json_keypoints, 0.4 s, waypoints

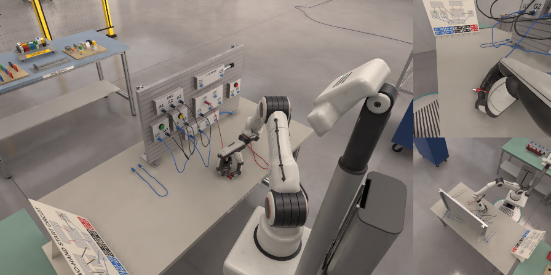R 406 -302 0, -31 46 -83, 82 57 1, 0, tips 25 51 155, 26 78 157, 9 62 99, -14 57 88, -30 56 79. Base. Camera -31 654 1093, 40 -67 -63, -85 -52 1
{"arm": {"points": [443.1, -356.9, 99.6, 397.8, -307.7, -0.5, 414.3, -296.3, -0.4], "thumb": [24.7, 50.9, 154.8], "index": [26.1, 77.7, 157.0], "middle": [9.4, 61.7, 98.8], "ring": [-14.0, 56.9, 88.3], "little": [-29.9, 56.2, 79.3]}, "base": [0.0, 0.0, 0.000]}

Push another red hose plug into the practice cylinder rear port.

{"arm": {"points": [443.1, -357.2, 125.6, 397.9, -307.8, 25.5, 414.4, -296.4, 25.7], "thumb": [24.8, 56.9, 152.7], "index": [27.1, 72.6, 154.8], "middle": [9.5, 61.5, 92.0], "ring": [-13.8, 58.2, 81.8], "little": [-29.8, 57.8, 74.1]}, "base": [-0.1, 0.0, 0.000]}
